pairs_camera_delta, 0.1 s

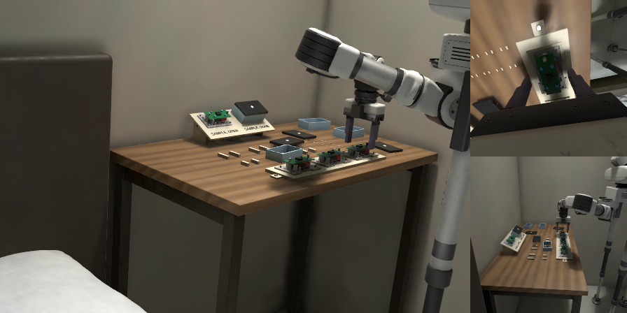R 367 -43 1882, -8 96 26, 69 24 -68, 72. Base. Camera 480, 9 -96 -27

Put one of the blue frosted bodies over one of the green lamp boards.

position x=-5 y=-24 z=+23 rotation rx=-0.1 ry=+0.9 rz=+0.3 | base forward=+0 left=+0 turn_left=+0.0
